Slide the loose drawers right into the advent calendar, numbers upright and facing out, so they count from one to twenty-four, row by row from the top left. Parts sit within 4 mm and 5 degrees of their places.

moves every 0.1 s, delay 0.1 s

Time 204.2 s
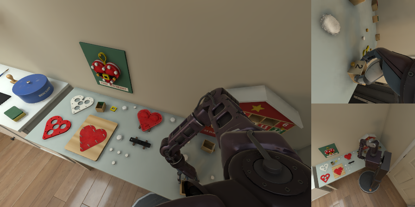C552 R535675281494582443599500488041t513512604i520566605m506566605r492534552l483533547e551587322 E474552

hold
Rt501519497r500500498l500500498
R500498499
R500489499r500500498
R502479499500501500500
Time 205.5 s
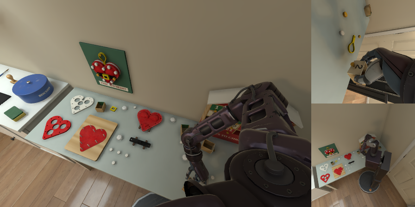C552 R541663279463582457576500435041t512512604i520565606m506565605r492534549l482533544e576575317 E474552

R512496498500530500500
R511495499500530500500
R511494500500529501500
R510493500500529501500
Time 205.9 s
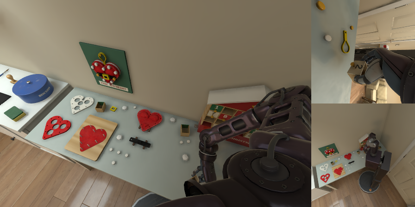C552 R545661279449582475543500410041t512512604i520565606m506565605r492534549l482533544e589569308 E474552

R510492502500530500500
R510491503500529500500
R510490505500530500500
R509489505500530500500
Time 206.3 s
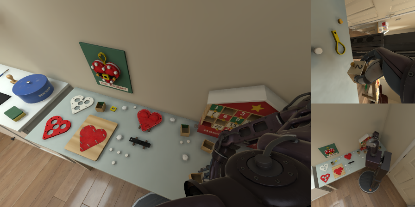C552 R549658281443582498503500400041t512512604i520565606m506565605r492534549l482533544e598563299 E474552

R509488506500529500500
R509487508500529500500
R509486509500529500500
R508485510500530500500
